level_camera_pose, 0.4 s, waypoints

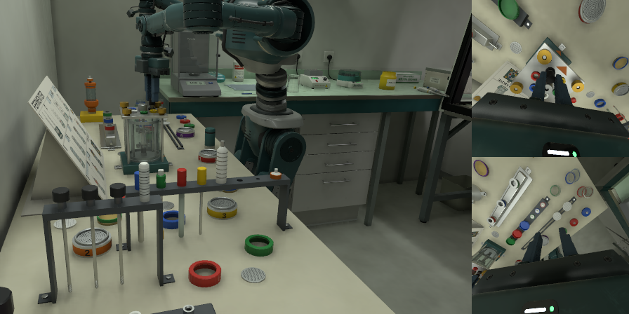R -358 120 1716, 0 100 0, 23 0 97, 34. L -246 232 1229, -1 100 -1, 75 0 -66, 17. Base. Camera 449, 2 32 95, 100 -5 0
R411530679500600500523500597034 L439558557499600499575500434017 B500500500

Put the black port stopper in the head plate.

L439560557499600500575500434000
